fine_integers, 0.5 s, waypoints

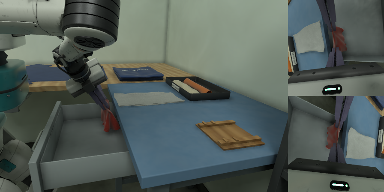R 400 -26 813, 47 32 -82, 88 -11 47, 4. L 411 69 813, 42 -32 -85, -88 11 -47, 4. Base. Camera 274 -734 1087, 37 88 -31, 93 -38 3
40048,-2604,81286,20753,20252,9015,364,41084,6942,81313,-18477,22437,-7997,441,0,0,0

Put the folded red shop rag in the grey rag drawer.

31408,-1597,76422,21944,20822,8055,166,32503,7980,76501,-19455,23147,-6760,350,-5,0,0
